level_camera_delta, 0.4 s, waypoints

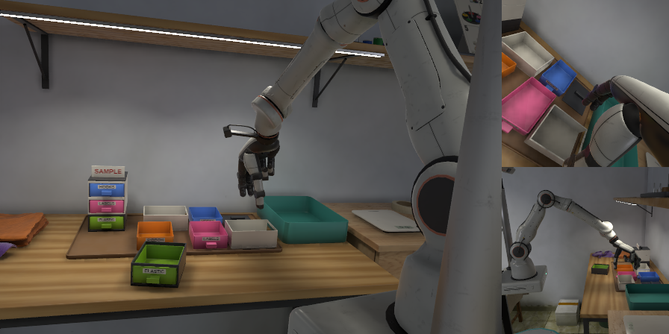R 25 273 1104, 11 99 2, -27 1 96, 114, tips 21 -1 177, 34 134 179, 9 134 178, -14 57 94, -30 55 84. Base. Camera 421, 1 17 99, 100 -7 0

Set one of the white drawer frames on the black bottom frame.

R500593501500501499501t500501500i500499500m500501500r500500500l500500500 B500500500
